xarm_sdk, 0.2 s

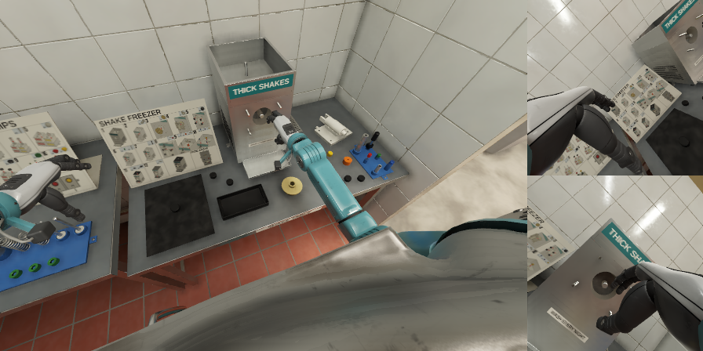R 596 -250 981, 67 1 -74, 74 4 67, 58, tips 15 11 124, 24 84 125, 6 83 125. L 448 280 1100, 31 -5 -95, -94 16 -31, 96, tips 15 12 123, 21 -106 124, 4 -106 125. Base. Camera 100 -24 1476, 53 -20 -82, -35 -94 0
right.set_servo_cartesian([595.7, -250.1, 980.6, 137.8, 0.8, 92.0])
right.set_gripper_position(511)
right.move_thumb(15.3, 10.7, 124.2)
right.move_index(24.0, 84.1, 125.3)
right.move_middle(6.5, 82.9, 125.3)
left.set_servo_cartesian([447.9, 279.9, 1099.8, -161.9, -0.1, -99.6])
left.set_gripper_position(850)
left.move_thumb(15.2, 12.0, 123.1)
left.move_index(21.2, -105.7, 124.2)
left.move_middle(4.1, -106.2, 125.3)
base.move(0.0, 0.0, 0.0)

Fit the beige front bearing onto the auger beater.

right.set_servo_cartesian([568.0, -259.0, 956.2, 145.3, 2.0, 97.0])
right.set_gripper_position(515)
right.move_thumb(15.4, 10.5, 124.2)
right.move_index(24.0, 83.9, 125.3)
right.move_middle(6.4, 83.1, 125.3)
left.set_servo_cartesian([448.1, 279.5, 1099.7, -161.9, 0.0, -99.6])
